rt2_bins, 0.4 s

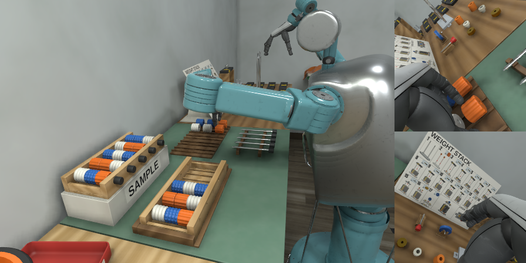R 440 -282 317, 0 0 -100, 100 0 0, 96, tips 15 -12 123, 21 106 124, 4 106 125. L 553 85 80, 0 0 -100, -29 96 1, 28, tips 15 -17 124, 15 -77 126, 6 -43 74. Base. Camera -11 939 447, 58 -73 -37, -80 -60 -7

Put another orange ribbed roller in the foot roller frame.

0 128 128 128 128 128 128 0 128 128 128 128 128 128 128 128 128 134 109 128 128 128 128 180 128 128 128 128 128 128 128 128 128 128 128 128
